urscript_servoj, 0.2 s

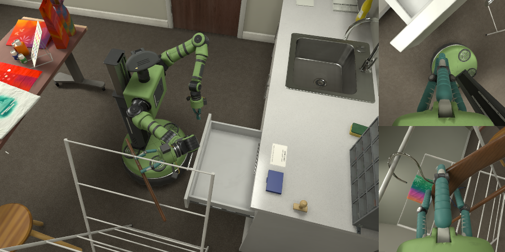R joints 96 29 5 50 70 94 -115, 302 -632 573, -74 -68 0, -58 64 -50, 63. L joints 124 24 -127 130 -95 37 -85, 378 6 85, 18 -33 -93, -20 -94 29, 2. Torso joints 470. Camera 671 -1089 1638, -18 54 -82, 96 26 -4
servoj([1.6752, 0.5131, 0.0945, 0.8811, 1.2213, 1.6378, -2.0045]) # right
rq_move(98) # right
servoj([2.1668, 0.4141, -2.2182, 2.2695, -1.6563, 0.6480, -1.4867]) # left
rq_move(250) # left
set_torso([0.470])

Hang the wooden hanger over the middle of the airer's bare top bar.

servoj([1.6728, 0.5130, 0.0951, 0.8861, 1.2214, 1.6374, -2.0070]) # right
rq_move(122) # right
servoj([2.1662, 0.4147, -2.2187, 2.2671, -1.6540, 0.6476, -1.4910]) # left
rq_move(254) # left
